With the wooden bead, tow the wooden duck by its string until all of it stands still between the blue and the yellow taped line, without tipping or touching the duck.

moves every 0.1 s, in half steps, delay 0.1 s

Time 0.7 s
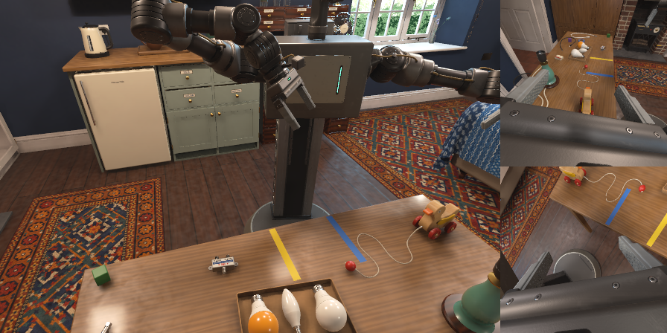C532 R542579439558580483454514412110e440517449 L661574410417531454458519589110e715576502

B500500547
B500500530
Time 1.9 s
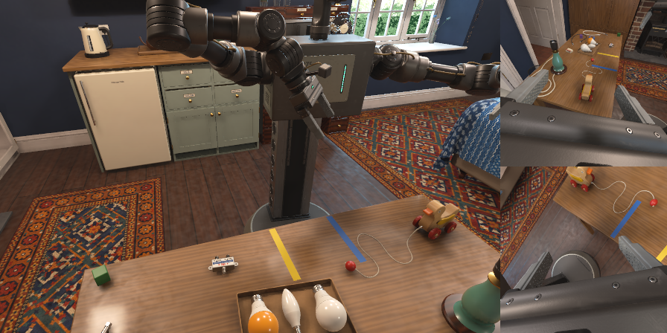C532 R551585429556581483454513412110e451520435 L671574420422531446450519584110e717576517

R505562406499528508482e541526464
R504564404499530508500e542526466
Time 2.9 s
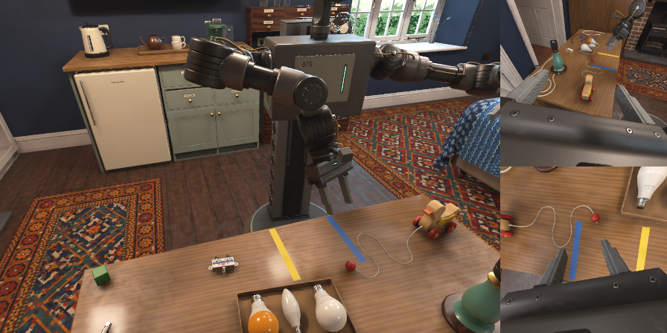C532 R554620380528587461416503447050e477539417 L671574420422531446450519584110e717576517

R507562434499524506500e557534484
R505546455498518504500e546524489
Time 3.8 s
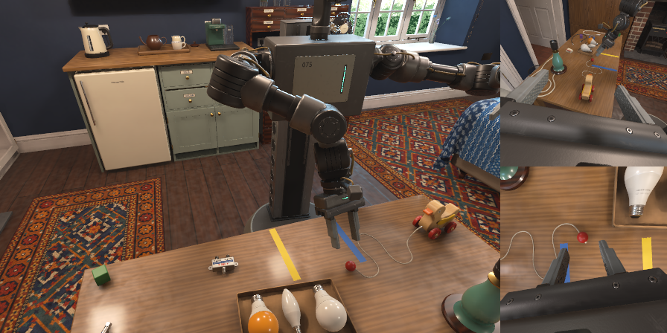C532 R555632369519588456409500459050e487546415 L671574420421531446450519584110e717576517

R506530488
R509540481
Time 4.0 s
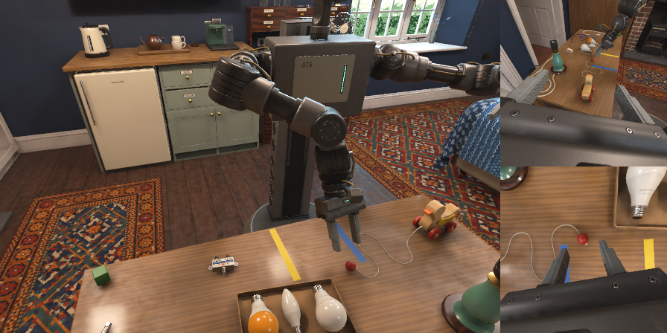C532 R556635368519588457409500459050e489548414 L671574420422531446450519584110e717576517

R511544478499500498500
R511544480
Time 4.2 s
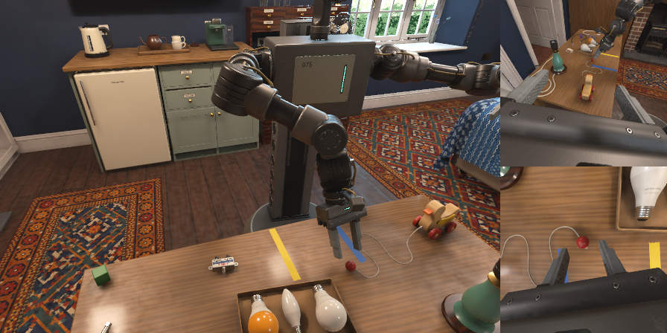C532 R557639366519588457409500459050e491552414 L671574420422531446450519584110e717576517

R507536483
R505526487
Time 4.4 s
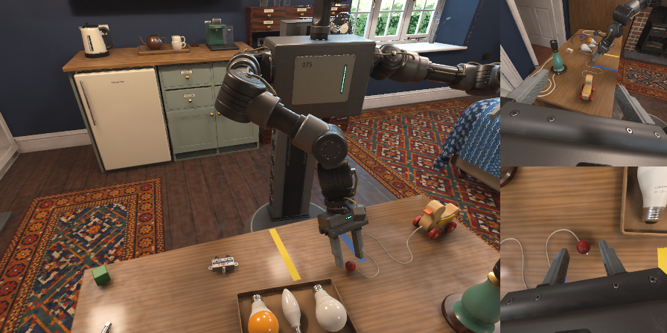C532 R558643364520588456409500459050e492555413 L671574420422531446450519584110e717576517

R504518492
R502510496
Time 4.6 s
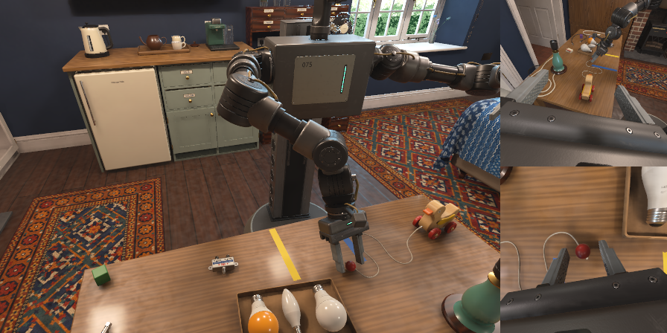C532 R559646363520588456409500459050e493557413 L671574420422531446450519584110e717576517

R500504497
hold
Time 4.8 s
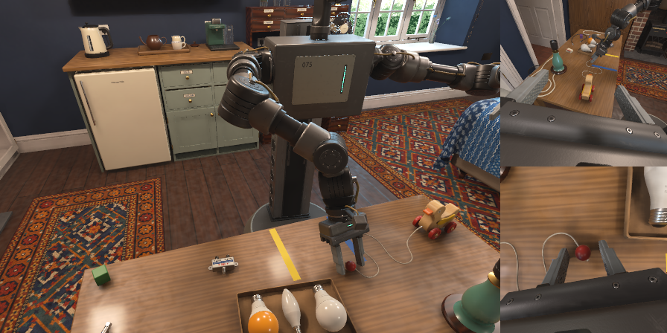C532 R559646363520588456409500459050e493557413 L671574420422531446450519584110e717576517

hold
R500500500500500500464
hold
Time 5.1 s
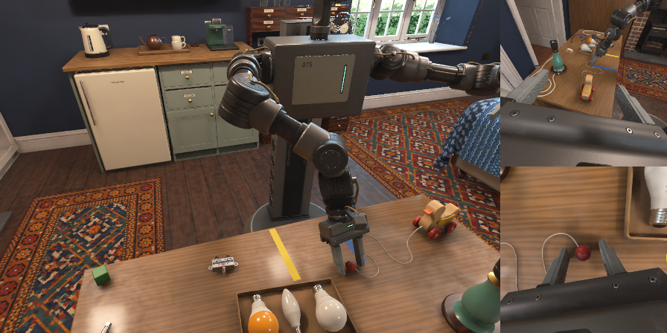C532 R559646363520588456409500459050e493558413 L671574420421531446450519584110e717576517

hold
hold
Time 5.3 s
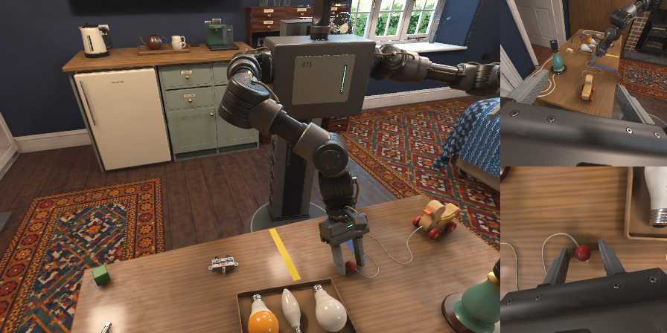C532 R559646363520588456409500459035e493558413 L671574420421531446450519584110e717576517

hold
hold
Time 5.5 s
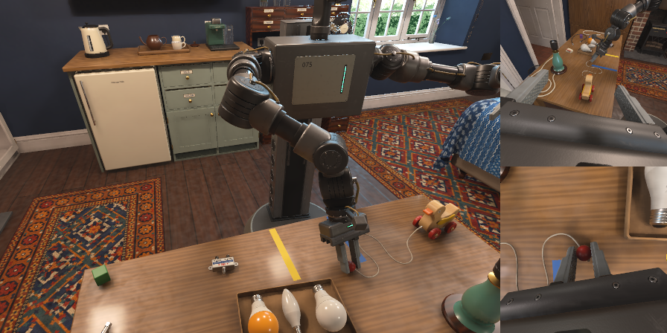C532 R559646363520588456409500459023e493558413 L671574420421531446450519584110e717576517

hold
hold
R500486503
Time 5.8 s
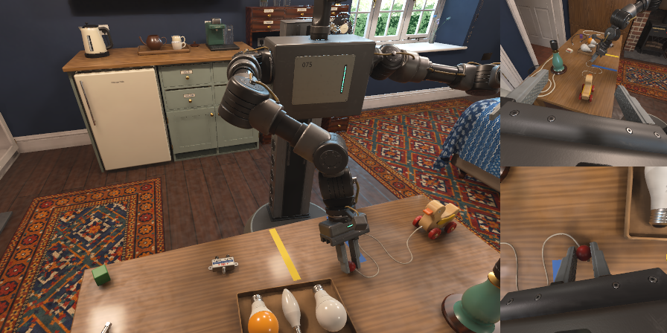C532 R559646363520588456409500459023e493558413 L671574420421531446450519584110e717576517

R501472504500498500500
R506448515500492500500
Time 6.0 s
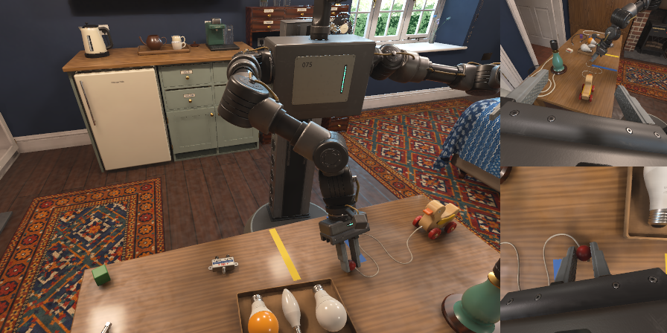C532 R559644363520588456409500458023e493556413 L671574420421531446450519584110e717576517

R512428531503490500500
R516414550503488500500
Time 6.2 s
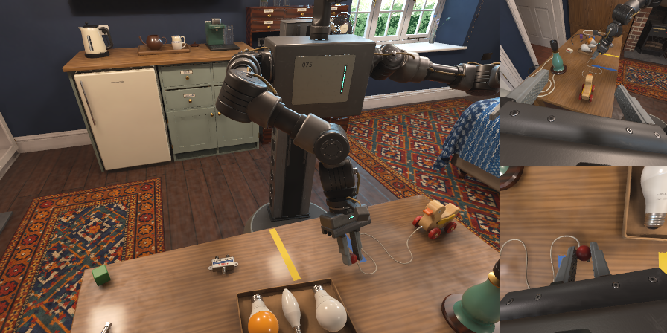C532 R560636366522588457411500455023e491551414 L671574420421531446450519584110e717576517

R518412563502486503500e494428512
R522416573502484503500e498428514
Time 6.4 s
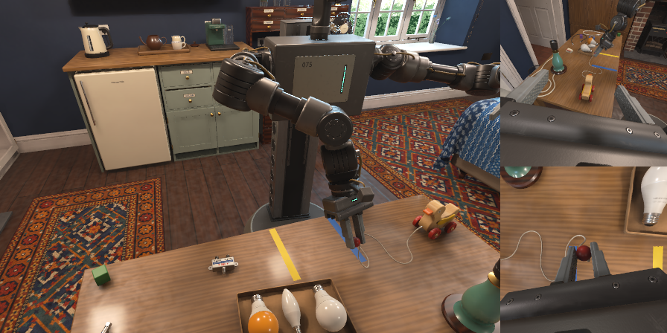C532 R562627372523588459413500451023e490544415 L671574420421531446450519584110e717576517

R527418579502484503500e502430516
R524422583503486500500e503436518
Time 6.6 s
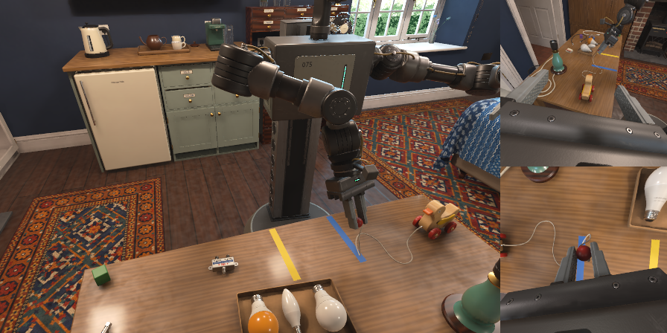C532 R564619380525588461416499446023e490537416 L671574420421531446450519584110e717576517

R524424586503486500500
R524428586504486502500
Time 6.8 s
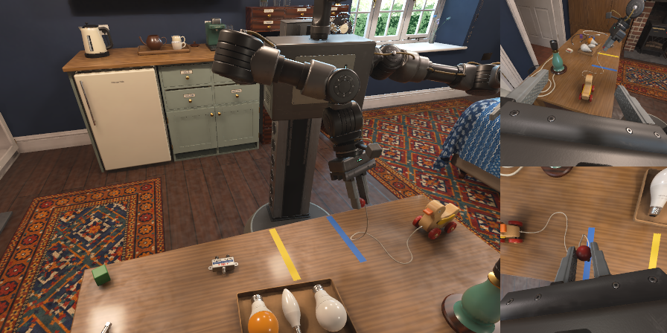C532 R567611389527589462419500442023e490530419 L671574420421531446450519584110e717576517

R525428588502484503500
R525432590502484503500
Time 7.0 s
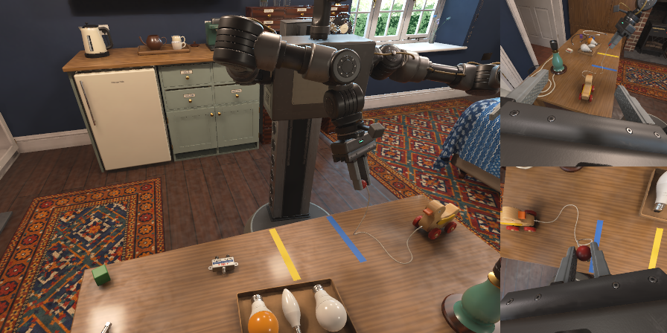C532 R569603398528589464422499437023e492524421 L671574420421531446450519584110e717576517

R524432593503484500500
R521432593503486500500
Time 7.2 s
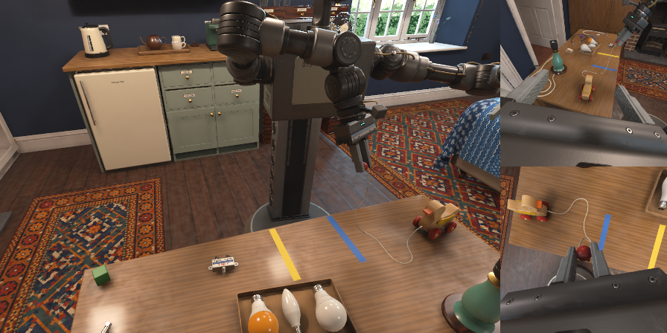C532 R572596408530589466426500433023e493518424 L672574420421531446450519584110e717576517

R520432594502486503500e519434538
R521434593502486503500e520434542
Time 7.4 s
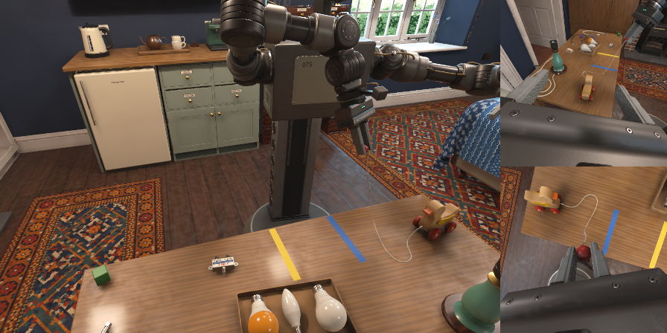C532 R574589417531590468429499429023e495511427 L671574420421531446450519584110e717576517

R523432594504484502500e516438543
R517432593504484502500
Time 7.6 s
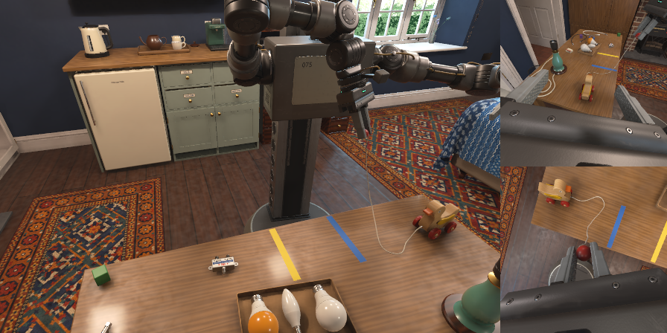C532 R576582427532590471433499426023e497505432 L672574420421531446450519584110e717576517

R514432596503484500500
R513430594503486500500
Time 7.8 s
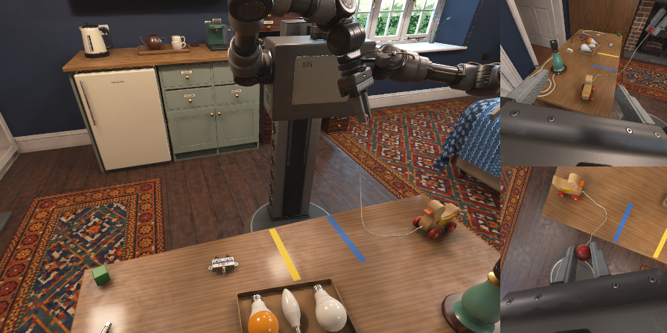C532 R577575437533590473438499422023e497499437 L672574420421531446450519584110e717576517

R510430594503486500500
R505430590502484503500
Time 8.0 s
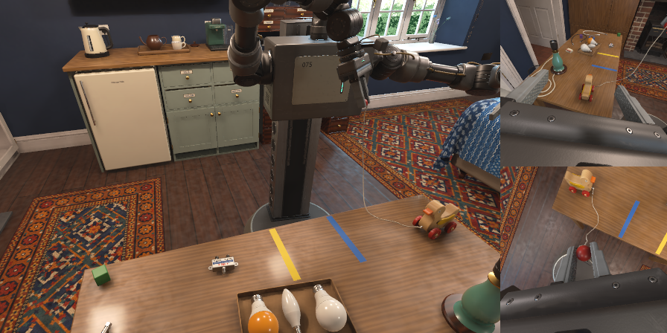C532 R578567446534591475441500419023e498493442 L671574420421531446450519584110e717576517

R499434582502486503500
R496442567503488500500e485462545
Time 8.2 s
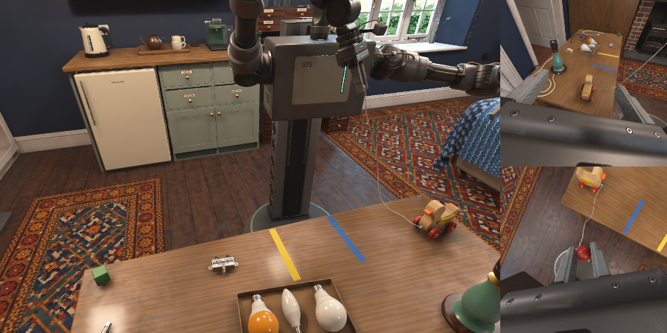C532 R578560455534591477446499416023e497488447 L672574420421531446450519584110e717576517

R493452552503490500500
R491466533
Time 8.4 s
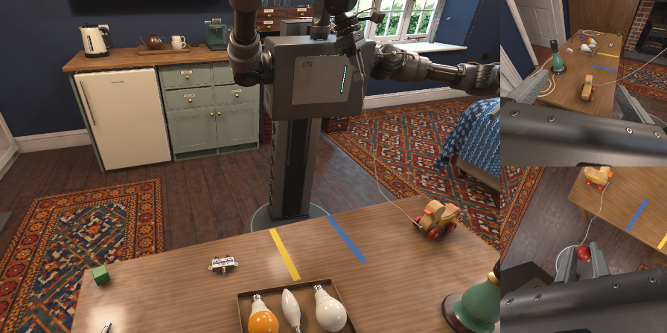C532 R578556459535591478448500415023e496487449 L672574420421531446450519584110e717576517

R494478519501496502500
R497490507
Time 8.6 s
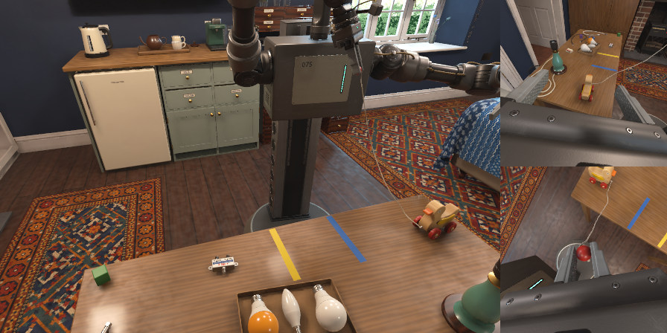C532 R577553463535591480450500413023e494484453 L671574420421531446450519584110e717576517

R500496503
hold
